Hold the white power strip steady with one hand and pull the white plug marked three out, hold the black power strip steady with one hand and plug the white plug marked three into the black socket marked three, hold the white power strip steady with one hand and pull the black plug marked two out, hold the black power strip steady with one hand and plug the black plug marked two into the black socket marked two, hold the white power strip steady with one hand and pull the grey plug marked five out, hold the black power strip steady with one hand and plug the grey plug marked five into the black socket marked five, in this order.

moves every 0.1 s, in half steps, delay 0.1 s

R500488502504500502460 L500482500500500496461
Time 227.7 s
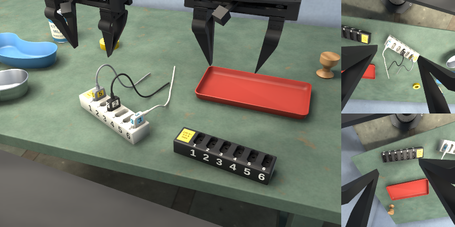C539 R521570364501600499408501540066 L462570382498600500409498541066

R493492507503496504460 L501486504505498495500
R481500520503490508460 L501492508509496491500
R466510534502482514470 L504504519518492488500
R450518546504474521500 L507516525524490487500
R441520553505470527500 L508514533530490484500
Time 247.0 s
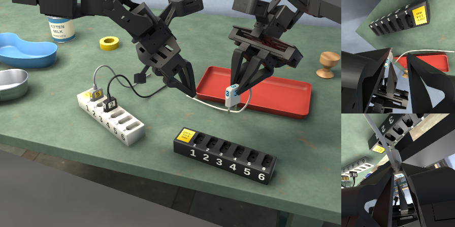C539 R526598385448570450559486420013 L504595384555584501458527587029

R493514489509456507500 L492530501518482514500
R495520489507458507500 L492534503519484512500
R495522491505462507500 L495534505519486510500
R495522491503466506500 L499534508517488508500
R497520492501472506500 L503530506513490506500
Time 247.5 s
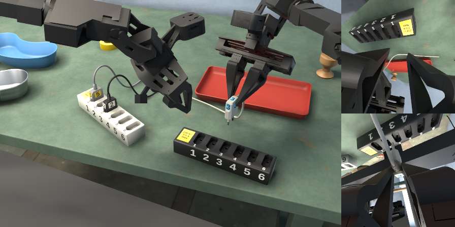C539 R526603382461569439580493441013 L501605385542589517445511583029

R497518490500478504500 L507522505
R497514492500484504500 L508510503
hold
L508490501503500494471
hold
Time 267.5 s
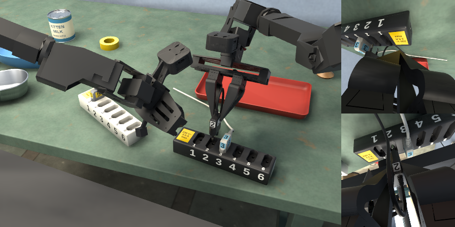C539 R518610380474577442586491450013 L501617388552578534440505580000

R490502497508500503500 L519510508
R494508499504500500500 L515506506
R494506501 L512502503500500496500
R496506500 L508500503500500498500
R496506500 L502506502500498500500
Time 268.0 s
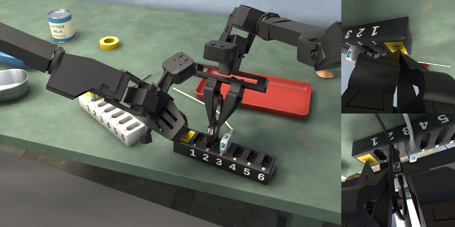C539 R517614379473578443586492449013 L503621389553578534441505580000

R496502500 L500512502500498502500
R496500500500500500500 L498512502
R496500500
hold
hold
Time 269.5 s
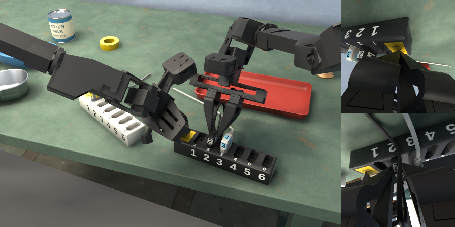C539 R518620379473577443586493449013 L503622390553578534440505580000

R502522496499500496500
R502514498
R500506500500500498500
R500500502502500498500
R500498504
hold
hold
R500498504502500498510
R500498504502500498506
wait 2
L498508502
R493488505 L502492502500500498500
R493480505504500502500 L506470503500500496500
R491450511507500505500 L502456498
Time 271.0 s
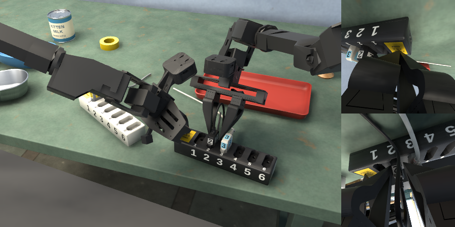C539 R518620379474577442586491449019 L503621390553578534441505580000

R490414517511502507500 L495440495501500494500
R491380521 L487420494
R491352523 L478398497
R489340521513504506500 L473388509501498488500
R484340518515506508500 L463392524501494488500
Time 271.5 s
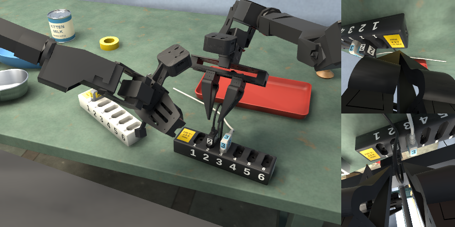C539 R517606381472577443585493448019 L499614389552578534440504580000

R463352522521512513500 L455402539504492486500
R442372527526518517500 L447410552504490486527
R420408530528524520500 L443418555506490487500
R404442530528528522500 L441426555506490487500
R395464532527532524500 L437434553505492489500
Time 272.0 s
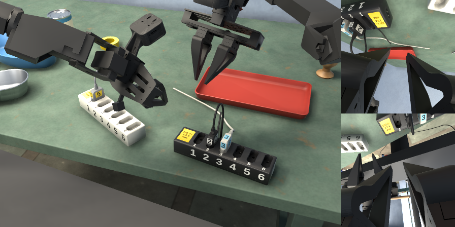C539 R506590386458580456577505436019 L487604398552575540435505576027

R397476532525534525500 L433440550505492489500
R401480534523536525500 L429444550503492488500
R405480539521536525500 L428450548503492488500
R409480539521538523500 L426458543505494491500
R411482539519538523500 L424466541505494491500
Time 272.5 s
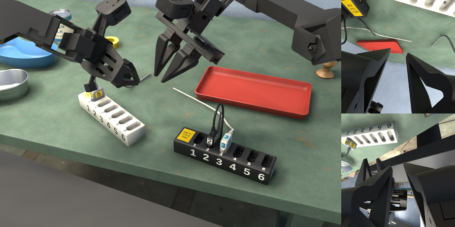C539 R487594393439576478557522421019 L473599408552573544431506572027

R415490538517540522500 L423474535
R420498541513540522481 L421478533503496492500
R428508542510542519500 L420484530503494494500
R436516543508542519500 L420492528503494494500
R443530541506542517500 L424502527502494496500
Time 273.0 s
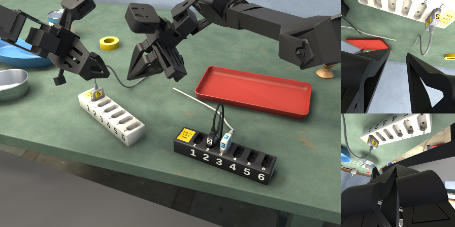C539 R472599401428569502529533410000 L456600414551572547427506569027

R449538538504542515500 L431510524
R457538535504538513500 L447520520502498498500
R462534530503532510500 L464526516502498498500
R469526526505522509500 L480520512
R475514523505516507500 L491516507502502500500
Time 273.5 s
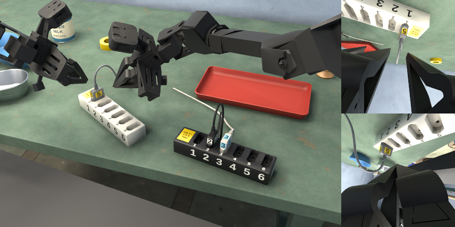C539 R464609408426564521505536407000 L445606418549572549425506566027

R482502516
hold
hold
hold
R487486508 L511498507500500496500
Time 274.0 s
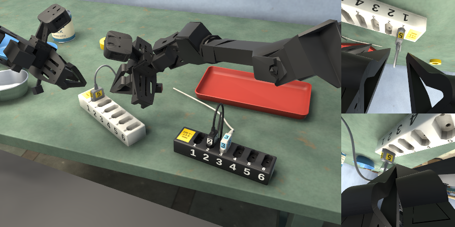C539 R463612409426563524501537407000 L445607418549572549426505567027

R481496510503502504500 L521500513
R474506511 L526508517500502496500
R471510510503502506500 L532510522
R472510511 L528514520
R477510509 L526514517502502496500
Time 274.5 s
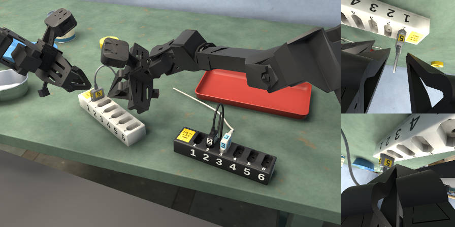C539 R460618410426563524500536407000 L448611420549572549426506567027

R483512508504502502500 L524514515
R487518504502502502500 L522510515
R492522499500500500500 L520508515
R497528496498498498500 L519506512504500497500
R503546488495498495500 L517502510
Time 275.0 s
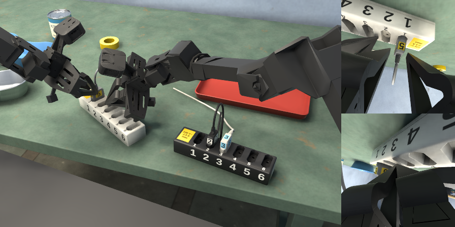C539 R458621410426562525499536407000 L450616422549572549426505567027

R506560483491498493500 L515498508
R508562481 L513494506
hold
hold
L511488505502502496473
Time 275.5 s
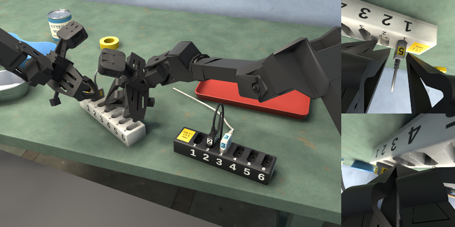C539 R458622410425561525499536407000 L451618423549572549426505567027

hold
hold
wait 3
L515468506503500492500
L521450509503500488500
L523434509504500486500
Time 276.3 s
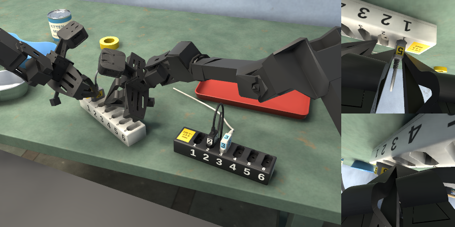C539 R458622410425561525499536407000 L451618423549572549426505567013

L525418511506500485500
L527402513
L528390516508500481500
L530394516
hold
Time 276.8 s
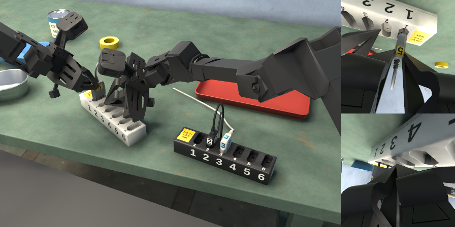C539 R458622410425561525499536407000 L453609424552569550427506568013

hold
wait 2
R505524489497498496500
R500488496500498500500 L511462505
R506454499504498502500 L511456505
R518422500506500503500 L514448502503502492500
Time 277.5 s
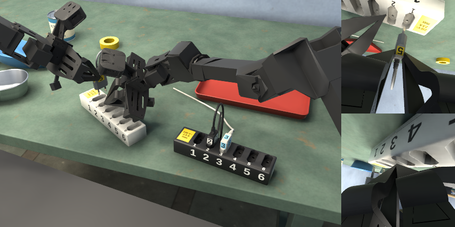C539 R458621410425561524499536407000 L453608424552569550427507568013

R542402501504498502500 L521438496503504494500
R568388504502498500500 L529432490502508496500
R596392506498494498500 L548440474504516500500
R614408506495492495500 L561456459505522505500
R619410502495490493500 L567470446505526511500
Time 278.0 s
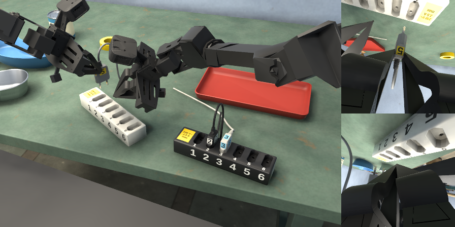C539 R469613408426564519503532405000 L456602422553571547432502573013

R615402498497488496538 L564486437502528518500
R606384491498486498500 L561490433500528520500
R594372485500484500500 L561486431498528520500
R579370477500482502500 L571474434499528512500
R560374473498480504500 L580462441499530506500
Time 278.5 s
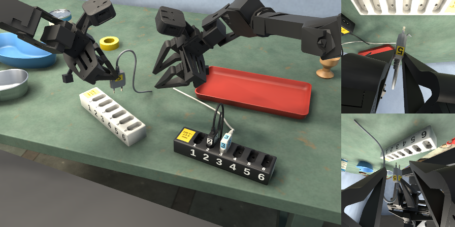C539 R491601406428569507513524404038 L467601409550578538450490586013

R524408473493480509500 L584460456502526498500
R489448472491480511500 L580464472503522492500
R472482478493486511500 L564480488503514490500
R469510486 L549490498503508490500
R475510493497496506500 L532492504
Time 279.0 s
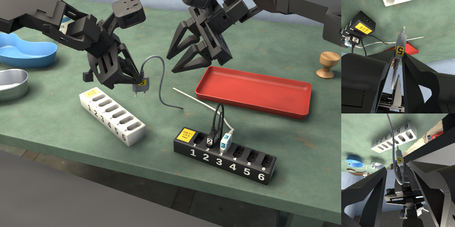C539 R495593401425566493524516404038 L481598402555578530465488593013

R484500498
hold
R496490501
L512480503
R494488501
R488496501
R478504497504502502500
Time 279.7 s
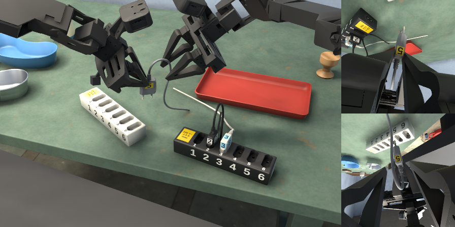C539 R493595400424565491525515404038 L483600402555578530466488593013

R470512494
R465514494502502502500
R466510496
R470506498
R478502501502502502500
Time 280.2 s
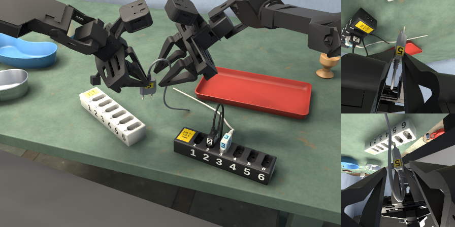C539 R488599399424565492524516404038 L483600402555578530466488593013

R482496502
R486492502
hold
hold
R494488503504500502462
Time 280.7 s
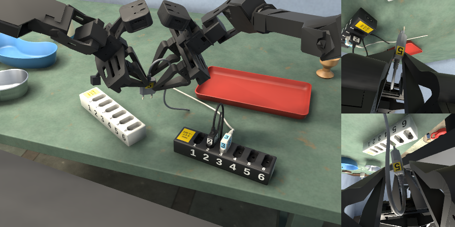C539 R486601399424565492523516404038 L483600402555578530466488593013

hold
hold
hold
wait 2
L512480501501500494516
hold
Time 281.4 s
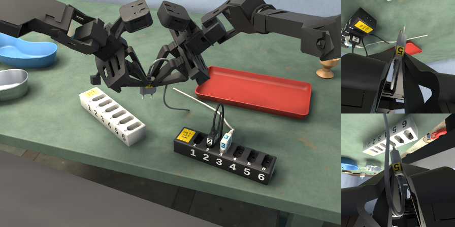C539 R486601399424565492523516404013 L483600402555578530466488593013

hold
hold
R504468502504500502500 L502472496
R520436504508498503500 L489458491
R541420495510490501500 L474440479500502496500
R567422482510480497500 L464418467498506498500
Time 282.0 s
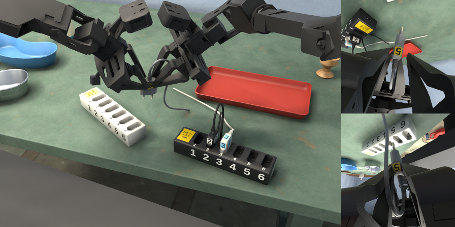C539 R487600398425565489526514404013 L481599401555578530466488593029

R580430470510468497500 L478420463496512501500
R584446456509460495500 L508446465491516507500
R585446448508456497500 L540474469487520508500
R585432448508454497500 L562488471485524508500
R589422446508456497500 L570506474483526508500
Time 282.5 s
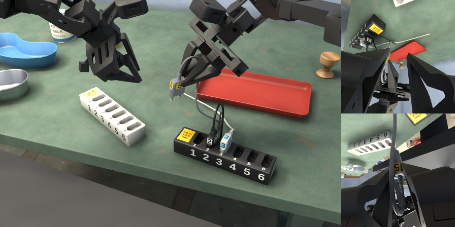C539 R504595389432568471551515415013 L482593394551584519480490597029

R597420447507456495500 L571510477483528506500
R601436452503458492500 L569510476481528504500
R606468455497458490500 L570512474482530502500
R604506460494460487500 L568514474482530498500
R599538464490462485500 L566518474482530496500
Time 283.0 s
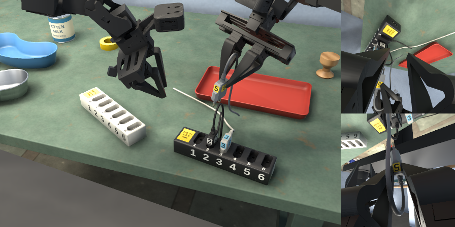C539 R524590379449570450575508435013 L495599389548588498503501600029

R584566470488468484500 L559522475485526494500
R566578474490476485500 L553526478487522494500
R545572477491482489500 L544524483491516495500
R526558481 L536518488493508493500
R512540487499494496500 L527508493
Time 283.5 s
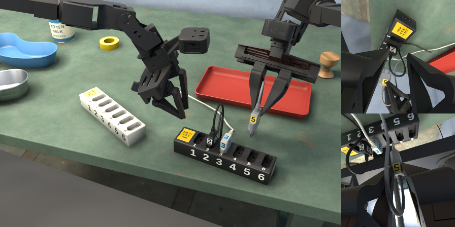C539 R537605374465569437586497449013 L503608384546587483518509598029

L520494498499500492500
R502506498
hold
hold
hold
L512478499501500494471
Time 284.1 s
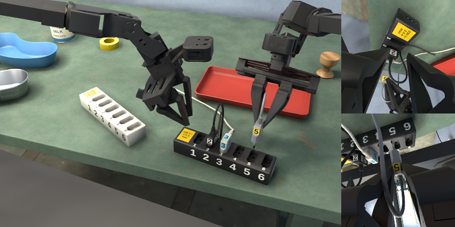C539 R537608373466569436586496449013 L505610384547586483518509598029

hold
hold
hold
hold
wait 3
R496488498506500501500 L514490500
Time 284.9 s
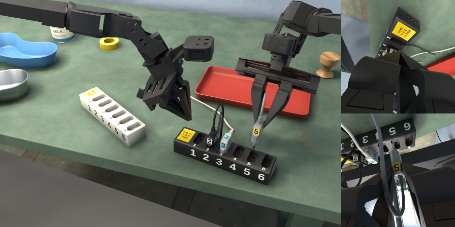C539 R537608373466569436586496449013 L505610384547586483518509598000

R495484493510500499500 L518502498500502496500
R491484489512500499500 L522512499
R487482488514500500500 L524516499502502496500
R487486488512500499500 L523514497
R491494491 L521514496501500494500
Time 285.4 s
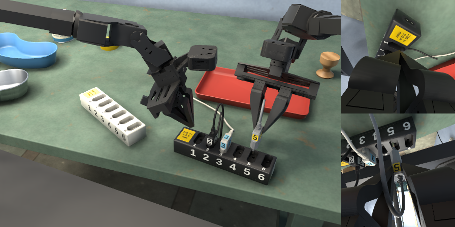C539 R536610370466571438586496449013 L506616384546587483519509598000

R495504493506500499500 L515514496499500496500
R496512498504498500500 L508516497498500498500
R496510500 L504512499500500500500
R496508500502498500500 L502510498500500500500
R498506500 L498516498500500502500
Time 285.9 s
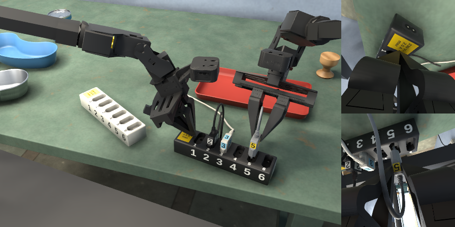C539 R536614369467572439586496449013 L507620384546587482519510598000

R498504500500500500500 L496522498500500504500
R498502500
R498502500
L494522499
hold
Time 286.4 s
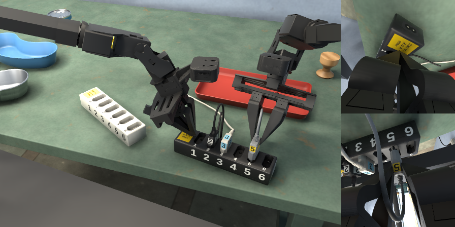C539 R536615369467571438586495449013 L507620384546587482519510598000

hold
hold
R500510502
R500524502
R502534500500500500500
R502538498
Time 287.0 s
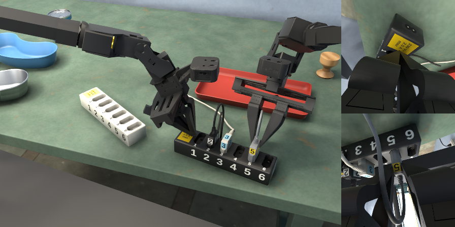C539 R536618369467571438586495449013 L507620384546587482519510598000

R502534496498500498500
R502534496
hold
hold
R502520498500500498500
R500512500
R500506502502500498500
R500502502
R500500502
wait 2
R500500502502500500512
hold
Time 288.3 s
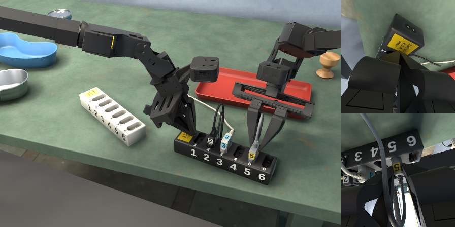C539 R536619369466571438586496449015 L507620384546587482519510598000

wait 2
R498496502 L496512498500502502500
R498492502 L502490500500502500500
R497474506504500502500 L502466500500502496500
R498444514508500503500 L498438504501502494500
R500410518510500503500 L489408505
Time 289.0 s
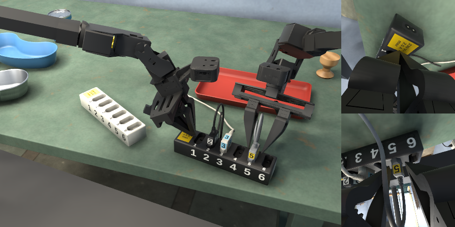C539 R536619368466570437586495449025 L507620384545587482519510598000

R503380525514502502500 L479376506
R507360525518502498500 L471350505
R511354522523500495500 L459344503
R514354518529500491520 L448350500
R514358514534500488500 L437358500501500494500
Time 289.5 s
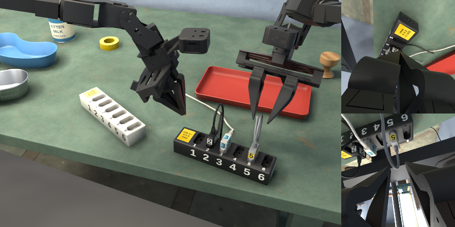C539 R537599372468576443586497448040 L500602384545587481520510597000

R510374513536500486500 L436370500501500492540
R504402513534500486500 L439386503501500492540
R497438508528500487500 L458422501501500492540
R494472501519500492500 L478468497501500494514
R492490497 L495496495500500496500
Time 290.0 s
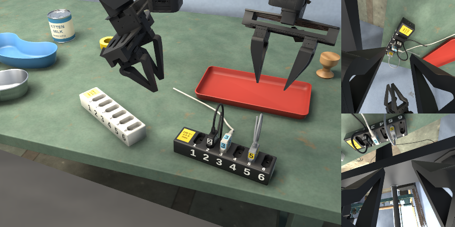C539 R539586373475586456585498447045 L489589383545587481520511597045

L502496496
hold
R498478498 L502486496
hold
hold
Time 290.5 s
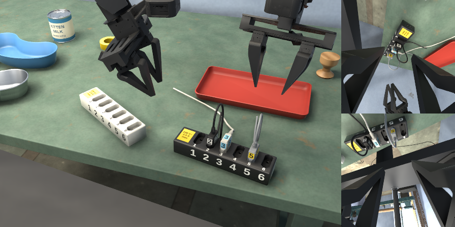C539 R539588373476587456585497447045 L489591383545587481520510597045

hold
hold
hold
hold
hold
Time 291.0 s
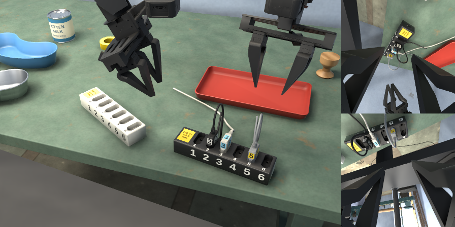C539 R539588373476587456585497447045 L489591383545587481520510597045

hold
hold
hold
hold
hold
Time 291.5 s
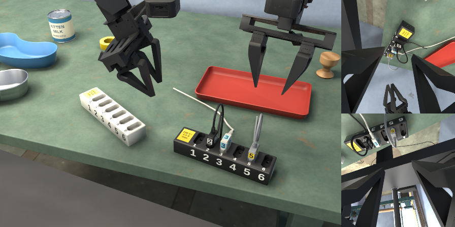C539 R539588373476587456585497447045 L489591383545587481520510597045

done
